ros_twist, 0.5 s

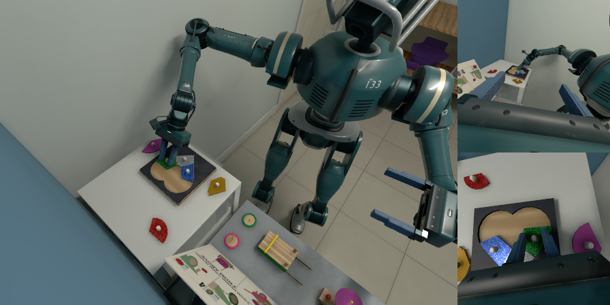R 437 -468 919, 56 -8 -83, -15 -99 0, 32. L 435 135 1155, -15 -99 -7, -99 15 4, 110. Base. Camera 814 -81 1619, -56 -23 -79, -42 91 3

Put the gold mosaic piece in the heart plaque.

right_twist: {linear: {x: -0.003, y: 0.035, z: 0.064}, angular: {x: 0.00, y: 0.01, z: 0.06}}
right_gripper: {position: 0.032}
left_twist: {linear: {x: 0.000, y: 0.000, z: 0.000}, angular: {x: 0.00, y: 0.00, z: 0.00}}
left_gripper: {position: 0.110}
cmd_vel: {linear: {x: 0.000, y: 0.000}, angular: {z: 0.000}}
